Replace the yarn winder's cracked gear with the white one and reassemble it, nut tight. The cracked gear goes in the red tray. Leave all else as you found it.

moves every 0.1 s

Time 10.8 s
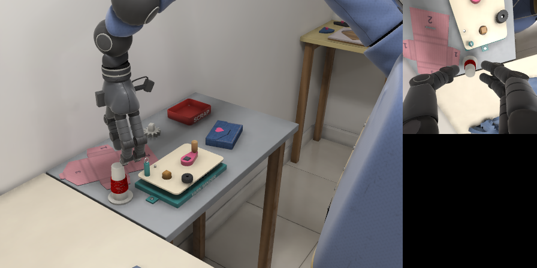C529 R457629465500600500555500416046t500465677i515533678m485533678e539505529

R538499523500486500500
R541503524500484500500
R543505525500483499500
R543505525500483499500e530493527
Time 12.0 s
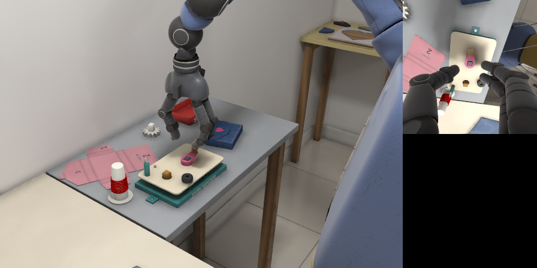C529 R492633486500600500586500450046t500465677i515533678m485533678e566497552

hold
hold
R501508499
R501518500
R500525500e487514505
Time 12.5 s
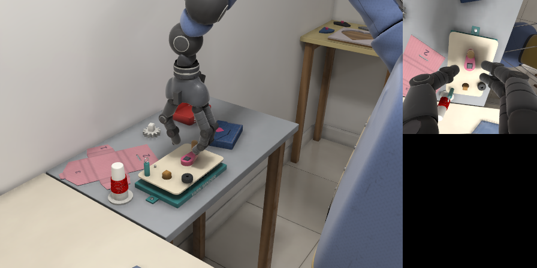C529 R492638487501600500586500449046t500465677i515533678m485533678e564500553

R500526499500500501500e487514505
R500523498e488513505
R500517499e490511504
R500510499e494507503
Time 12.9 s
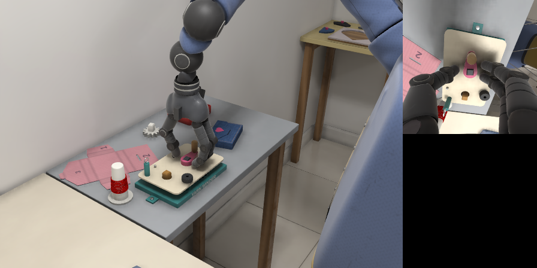C529 R492647487500600500586500449046t500465677i515533678m485533678e559505554

hold
hold
Rt500505500i500496501m500496501
hold
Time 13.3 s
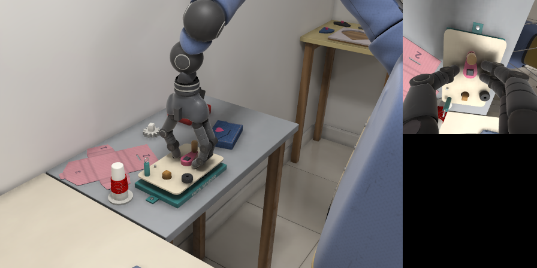C529 R492647487500600500586500449043t500467677i515533678m485533678e559505554

Rt500505500
Rt500505500i500494500m500495500
Rt500505500m500494500
Rt500505500i500494500
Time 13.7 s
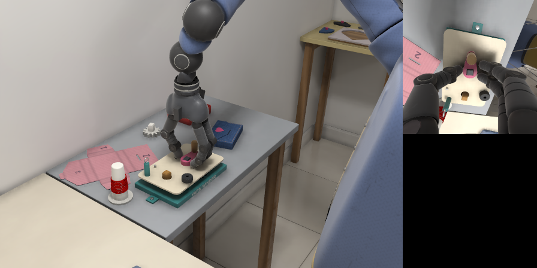C529 R492647487500600500586500449033t500473677i515528678m485528678e559505554

Rt500505500i500494500m500495500
Rt500505500i500495500m500495500
Rt500501500i500495500m500495500
Ri500498500m500499500
Rt500506498i500496499m500496499
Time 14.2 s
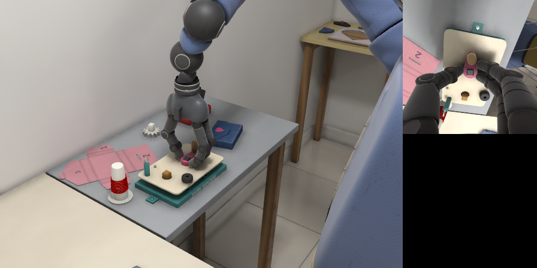C529 R492647486500600500586500449027t500475677i515524678m485525678e559505554

Rt500511497i500493498m500493498
Rt500514495i500491497m500490497
Ri500491497
R501499499t500513495i500490497m500490497
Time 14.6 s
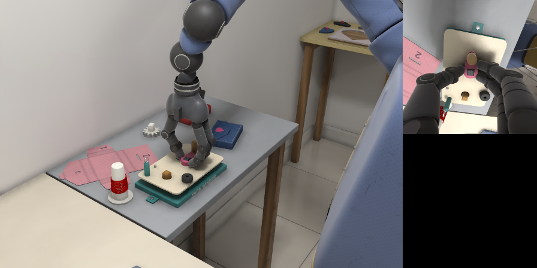C529 R492647487500600500586500449024t500477676i515523678m485524678e559505554

R501495499
R501490499m500490497
R500484498
R500481504500504500500
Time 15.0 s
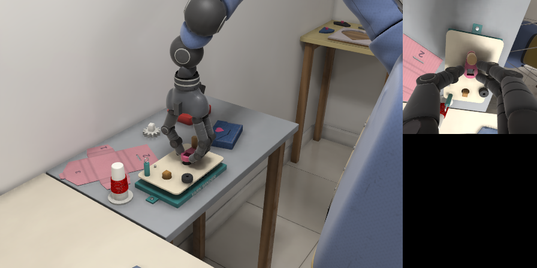C529 R492643487500600500586500449024t500477676i515523678m485524678e561503554

R499481514500510500500
R498488526500517500500e517500515
R496497536500523500500e515506520
R496504543500528500500e514512525
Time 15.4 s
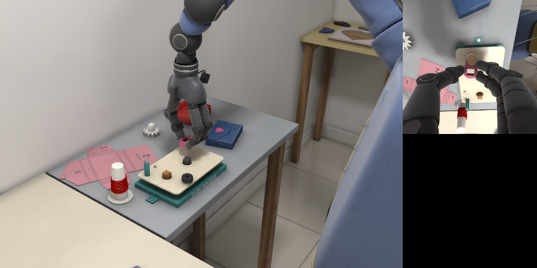C529 R491639499500600499569500428024t500477676i515523678m485524678e568503560

R496508547500531500500e513516528
R496510549501532500500e512518527
R496510548501532500500e512519526
R496511545501530500500e511518523
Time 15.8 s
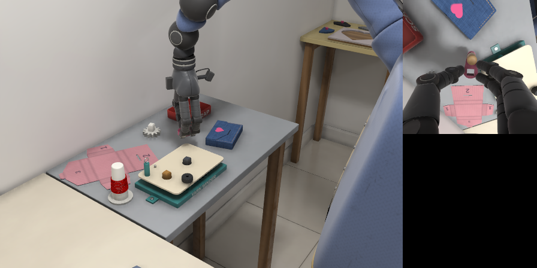C529 R489644520500600499529499404024t500477676i515523678m485524678e574510571

R497512540501527500500e508518520
R498516532501522500500e504518517
R498518523501515500500e500517514
R499518512501508500500e496514509
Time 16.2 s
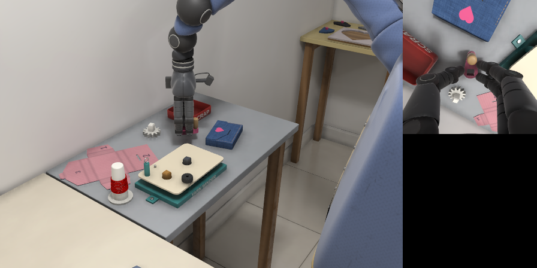C529 R488652533500600499501499400024t500477676i515523678m485524678e576517579

R499515504e494511505
R500511499e495509504
R500509498e496507503
R500506499
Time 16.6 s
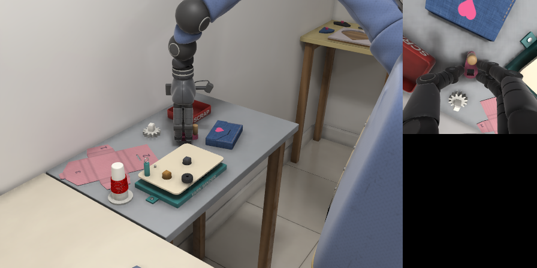C529 R488657534500600500499500400024t500477676i515523678m485524678e574520580

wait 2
Rt500509497i500493498m500492498
Rt500503499i500498499m500497499
Rt500499500i500501500m500501500
Rt500498500i500502500m500502500
Rt500497500i500503500m500503500
Rt500496500i500505500m500505500
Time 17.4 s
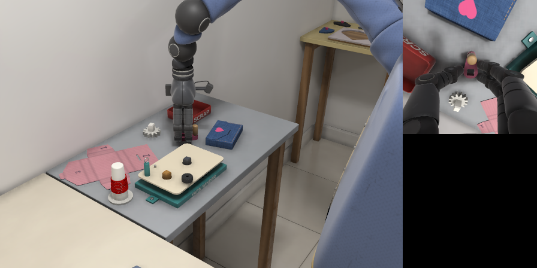C529 R488657534500600500500500400028t500475676i515525678m485526678e574520580

Rt500491500i500508500m500508500
Rt500490500i500508500m500509500
Rt500491501i500507501m500508501
Ri500506501
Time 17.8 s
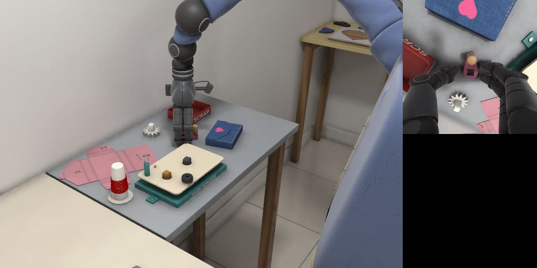C529 R488657534500600500500500400045t500466676i515532677m485533677e574520580

R501498498t500499501i500502501m500501501
R501492498t500504499i500498500m500498500
R500484499t500510498i500492499m500493499
R500473499t500514496i500489497m500489497
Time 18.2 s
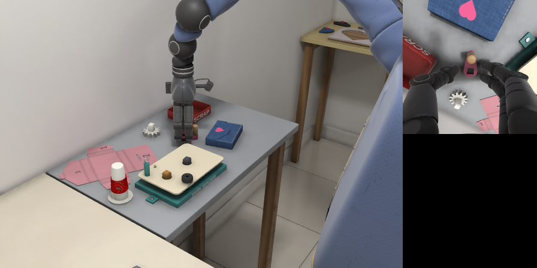C529 R488654534500600500500500400041t500468676i515531678m485532678e576519580

R500466496500502500500t500499500i500501500m500499500e511484495
R501465486500507500500t500494502e508483491
R502470473500512500500e501486489
R503481459500518500500t500497501e491493489
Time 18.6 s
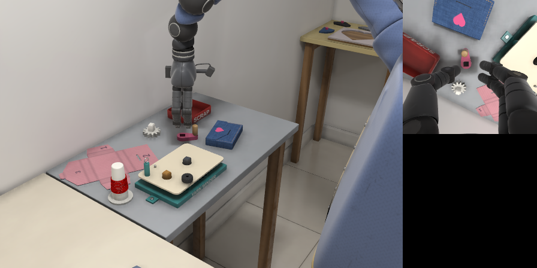C529 R488641528499600500490500400040t500468677i515531678m485530678e579512576

R504490449500523500500e482498488
R504496443500526499500e476501486
R504497442500527500500e474502485
R505498442500528500500e474503484
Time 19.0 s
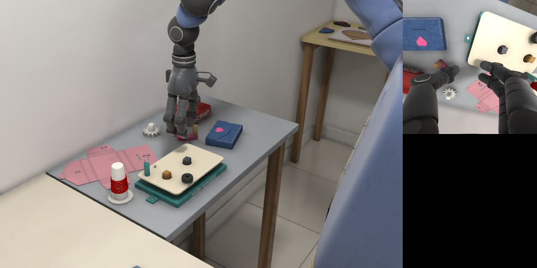C529 R490638506500600501455500410042t500467677i515531678m485531678e570510569

R505498442499528500500e473503482
R505499442499527500500e472503480
R505498443499527500500e471503479
R505498445499526500500e472504478
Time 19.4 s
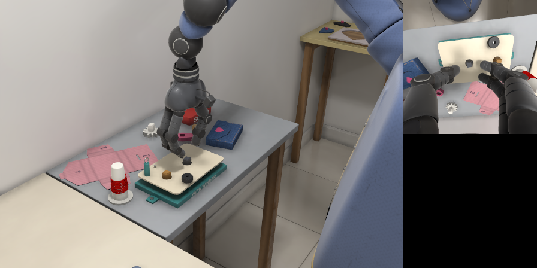C529 R491638482500600501424500435042t500467677i515532678m485531678e557510559

R504498450499524500500e475504479
R503499462499518500500
R502499475499511500500
R501499488499506500500
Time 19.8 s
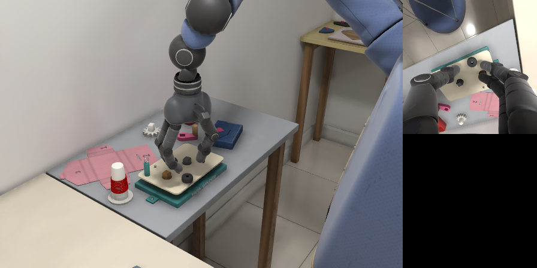C529 R493637466500600500409500458042t500467677i515532678m485531678e549511551

hold
R500499499
hold
hold
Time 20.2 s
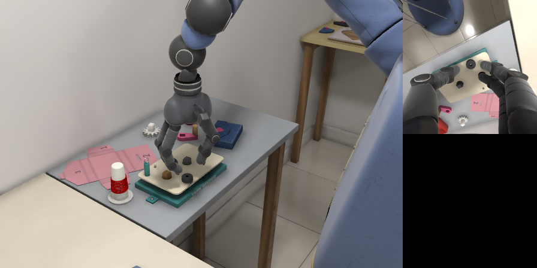C529 R493637465500600500408500460042t500467677i515532678m485531678e548511551

R500501498500507500500t500505500i500496500m500496500
R501503498500514500500
R501509499501519500500t500505500i500496500m500496500e494508502
R501513499501520500500t500502500i500499500m500499500e492510501
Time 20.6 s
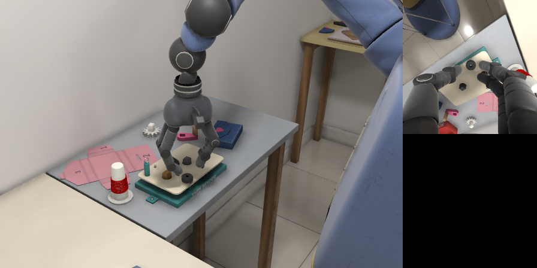C529 R493639465500600500403500476034t500472677i515528678m485527678e547513551

R500515498500513500500t500505498i500496499m500496499e491512502
R500515498500505500500t500502499i500499500m500499500
R501512499t500505499i500497500m500497500
R500508499t500498501i500500501m500500501
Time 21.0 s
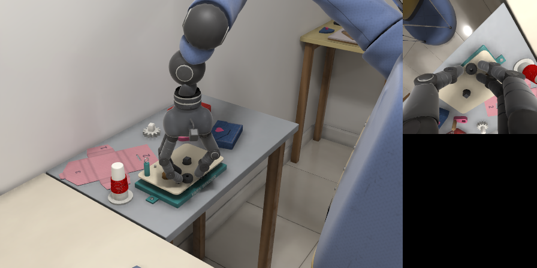C529 R493646465500600500401500488028t500476675i515526678m485525677e543518552

R500503499t500501500i500498500m500499500
Rt500497501i500500501m500501500
hold
Ri500501500
Rt500504500i500495499m500496500
Ri500494499
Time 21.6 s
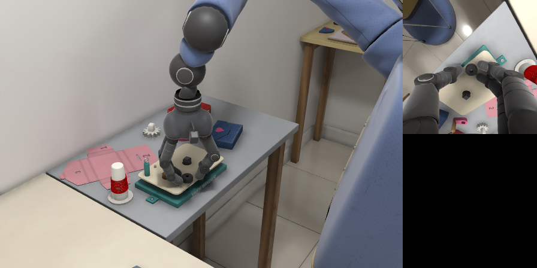C529 R493647465500600500401500488028t500474676i515525678m485525678e543518552

Rt500505500i500495500m500496500
R500500498500499500500t500504500i500496500m500496500
Rt500504500i500501500m500496500
R501499499500498500500t500501500i500499500m500501500
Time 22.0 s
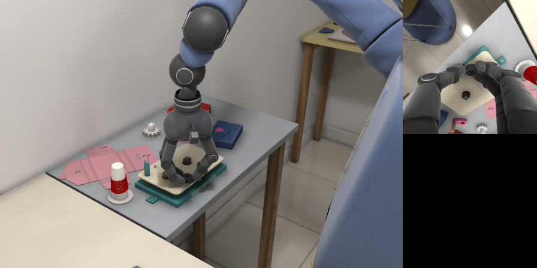C529 R493647465500600500401500487019t500479677i515520678m485521678e543518552

R501499499500495500500t500509497i500492498m500494498
R500499499500484500500t500518492i500484495m500486495
R500499499500470500500t500522490i500481493m500482493e502494496
R500499500500459500500
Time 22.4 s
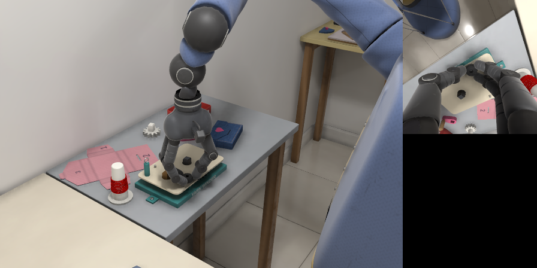C529 R493647465500600500407500464015t500481676i515517678m485519677e543517551

R499499500501454500500t500525488i500481492m500480492e503491494
R499499500500452500500e504490493
R499499499500451500500
R499499499500451500500e504491494
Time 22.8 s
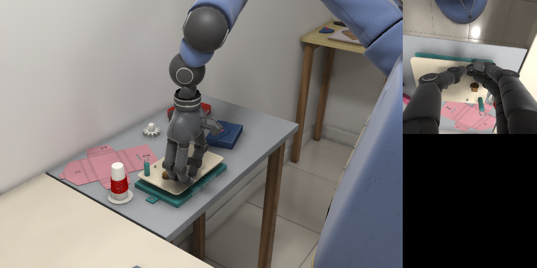C529 R493647465500600500451500413014t500481676i515517677m485519677e545513549

R498499499500451500500
R498499499500451500500e504491493
R499499498500451500500
R499499498500451500500e503490491
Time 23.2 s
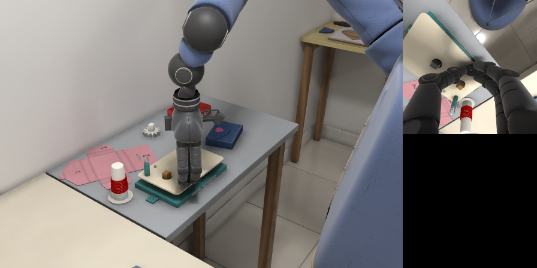C529 R492647465500600500521500402014t500481676i515517677m485518677e547508545

R499499498500451499500
R499499497500451500500e503491491
R499499497500451500500
R500499497500451500500e504490490
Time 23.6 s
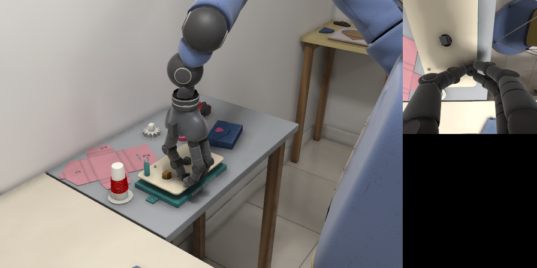C529 R491647465500600500580500440014t500481676i515517677m485518677e548504541

R500499497500451499500
R501499497500450500500e504490490
R501499497500449500500
R501499497500449500500e504490489
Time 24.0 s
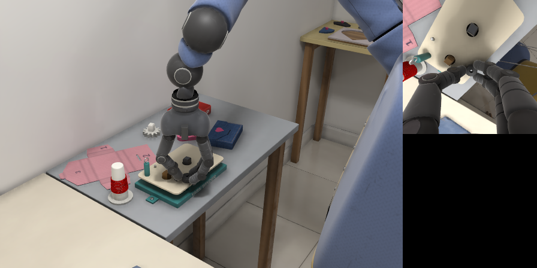C529 R491647465500600500600500508014t500481676i515517677m485518677e550499536

R502499497500449499500
R502499497500449499500e504490488
R502499498500448499500
R503499498500449499500e505490488
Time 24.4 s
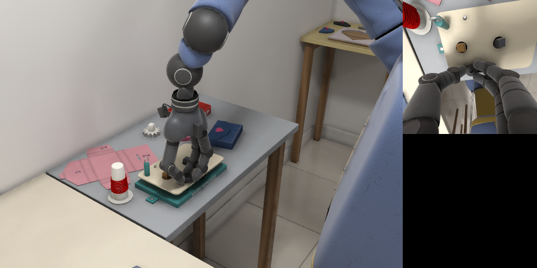C529 R491647464500600500567500574014t500481676i515517677m485518677e551494530

R503499498500449499500
R503499499500449500500e505490487
R503499499500448500500
R503499500500449500500e505490486
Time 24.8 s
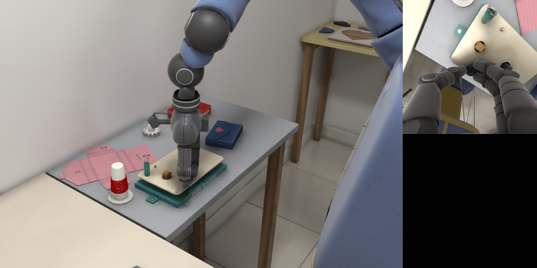C529 R492647464499600500499500600013t500482676i515517677m485518677e554490525

R503499500500449499500
R503499500500449499500
R502499501500449499500e504492486
R502499501501449500500
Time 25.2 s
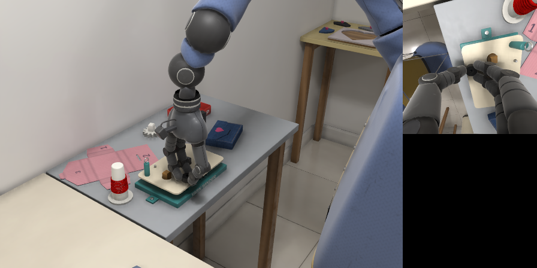C529 R492647464500600500431501572014t500482676i515517677m485518677e556486519

R502499501501453500500
R501499501500460500500e503494489
R501499501500475500500
R501499500500490500500
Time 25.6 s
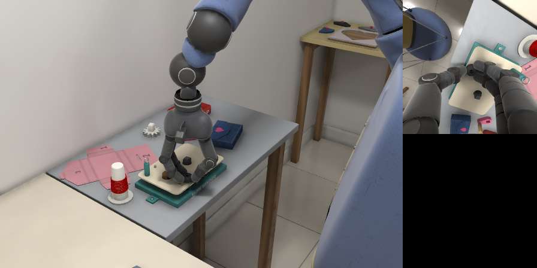C529 R493647464500600500403500524013t500482676i515517677m485518677e558483514

hold
hold
R501498500501502500500t500515494i500489496m500488496
R501497500501506500500t500503499i500498499m500498499
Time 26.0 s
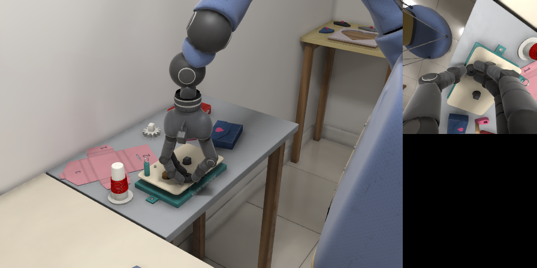C529 R493647464500600500403500523014t500482676i515517678m485518677e558483514

R500496499500518500500t500499500i500501500m500501500
R500495499500531500500t500498500i500502500m500502500
R500494499500541500500t500497500i500503500m500503500e499506512
R500495498501547500500t500496500i500503500m500503500e498506511
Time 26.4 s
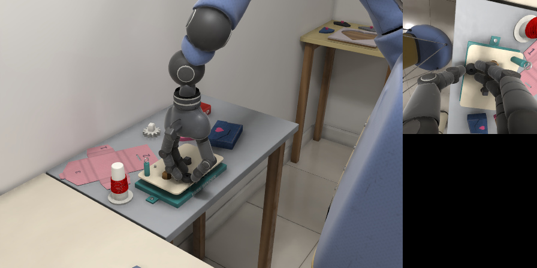C529 R493645464500600500419500559019t500479676i515520678m485521678e558484517

R500497497501549501500i500504500e495509513
R499499497500549501500t500497500
R499500499500550500500i500503500m500501500e493511515
R499500499500550500500m500501500
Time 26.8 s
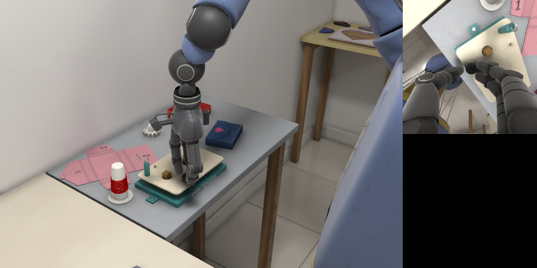C529 R492645464500600500478500598027t500475676i515524678m485524678e556488524

R499499498501551500500t500499500m500501500e493510512
R499499498501551500500m500501500
R499499499500551501500e494511513
R499500500500552501500
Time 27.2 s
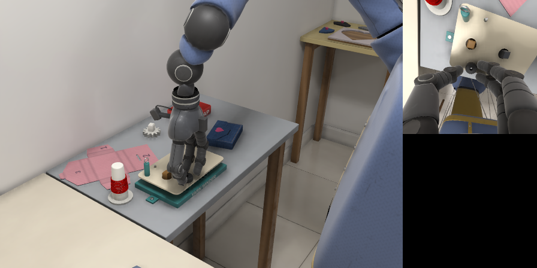C529 R492645464500600500550500586028t500474676i515525678m485525678e553492529

R499499500500552500500
R499499500500551500500e494512512
R499499500501551500500
R500499499501551500500
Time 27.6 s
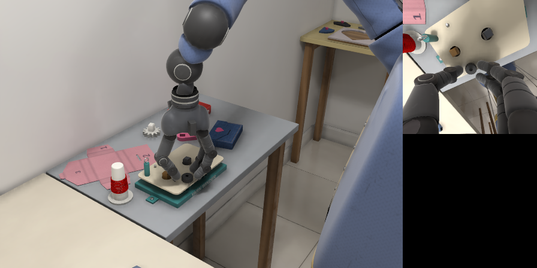C529 R491645464500600500596500528029t500474676i515525678m485525678e551497535

R501499500501550500500e495512512
R501499500500549501500
R501500500500549501500e496510511
R500499500500549500500
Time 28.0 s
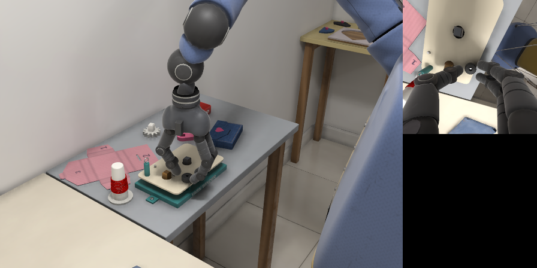C529 R492645465500600500591500457029t500474676i515525678m485525678e550502540

R501499499501549500500
R501500500501549500500e495512509
R501499500500549500500
R501499499500549500500e497511510
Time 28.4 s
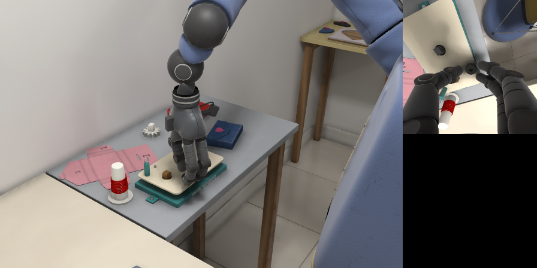C529 R492645465500600500540500408029t500474676i515525678m485525678e548506544

R502499499500549500500
R502499498500549500500e496510508
R501499499501549500500
R501499498501549500500
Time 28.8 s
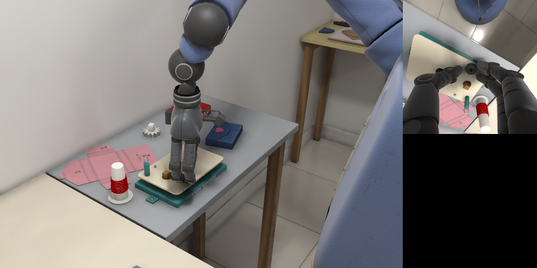C529 R492645465500600500470500405029t500474676i515525678m485525678e546510548

R501500498500549501500e496512509
R502501498500549501500
R502501498500549500500e495512507
R501503497500547500500
